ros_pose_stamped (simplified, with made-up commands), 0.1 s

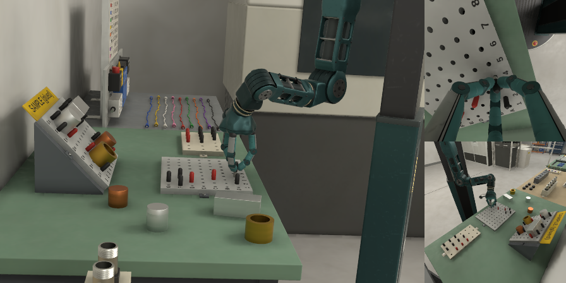R 275 219 49, 0 0 -100, -89 46 0, 6, tips 0 -10 152, 11 6 152, -10 6 152. Base. Camera -238 1686 499, 36 -90 -24, -92 -38 6
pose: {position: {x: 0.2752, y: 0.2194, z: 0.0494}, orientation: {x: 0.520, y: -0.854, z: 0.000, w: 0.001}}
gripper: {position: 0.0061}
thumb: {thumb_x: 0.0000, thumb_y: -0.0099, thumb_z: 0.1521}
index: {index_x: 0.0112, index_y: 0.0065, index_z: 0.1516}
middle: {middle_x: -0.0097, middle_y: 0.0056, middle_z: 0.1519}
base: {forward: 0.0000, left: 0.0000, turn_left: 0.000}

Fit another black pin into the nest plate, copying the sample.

pose: {position: {x: 0.2751, y: 0.2193, z: 0.0443}, orientation: {x: 0.520, y: -0.854, z: 0.001, w: 0.001}}
gripper: {position: 0.0000}
thumb: {thumb_x: 0.0000, thumb_y: 0.0030, thumb_z: 0.1451}
index: {index_x: -0.0058, index_y: -0.0025, index_z: 0.1415}
middle: {middle_x: 0.0073, middle_y: -0.0044, middle_z: 0.1409}
base: {forward: 0.0002, left: 0.0000, turn_left: 0.000}
